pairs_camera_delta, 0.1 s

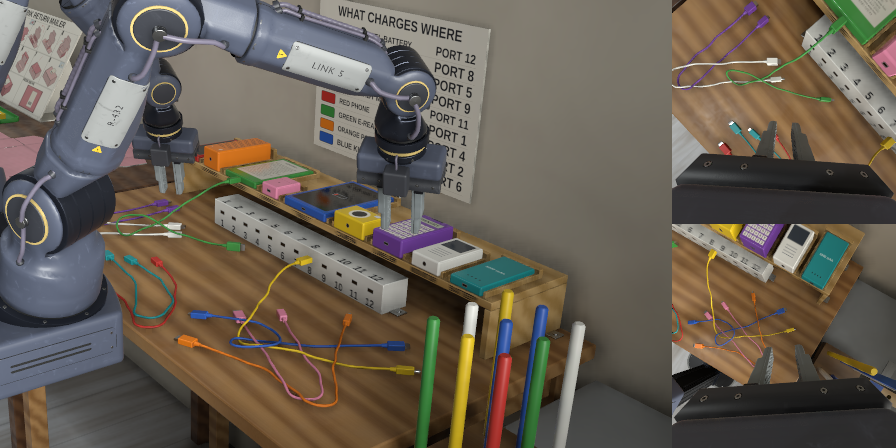R 89 -4 1249, 4 76 65, 97 14 -22, 31. L -307 -71 1689, -1 76 65, 99 9 -9, 21. Base. Camera 696, 5 -93 -35

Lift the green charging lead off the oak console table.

R: position x=+0 y=+0 z=+0 | L: position x=+10 y=-5 z=+15 rotation rx=-2.2 ry=+18.2 rz=+7.2 | base forward=+0 left=+0 turn_left=+0.0
